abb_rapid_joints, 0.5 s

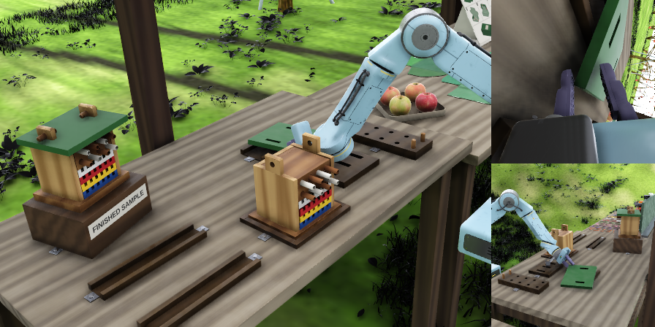R joints -29 47 8 103 -124 54 42, 643 261 23, 82 -19 -54, 51 -18 84, 30. Torso joints 473. Base. Camera -295 1334 771, 64 -60 -47, -71 -70 -8
MoveAbsJ [-29.4,46.9,8.0,102.8,-124.0,53.6,41.9], vmax, fine, tool0;
g_MoveTo 29.9;
Set_torso [473.3];
Set_base [0.0,0.0,0.0];

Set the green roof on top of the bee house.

g_MoveTo 0.0;
Set_base [0.0,0.1,0.0];
